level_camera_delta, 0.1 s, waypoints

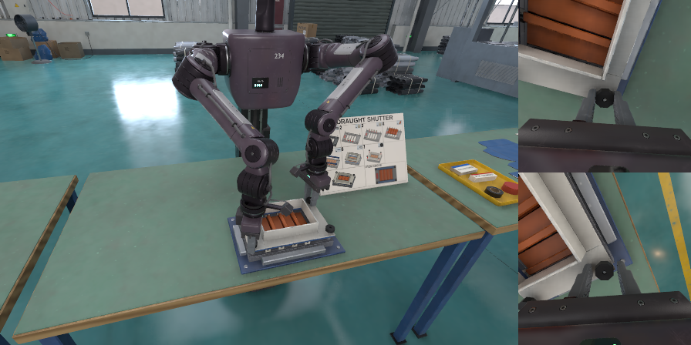R -1 578 530, 0 100 0, -12 0 -99, 38. L 196 579 735, 0 100 0, -45 0 89, 26. Base. Camera 1449, 2 54 84, 100 -3 0

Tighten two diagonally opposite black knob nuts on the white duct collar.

R500500501500421500500 L500499500500499500474 B500500500
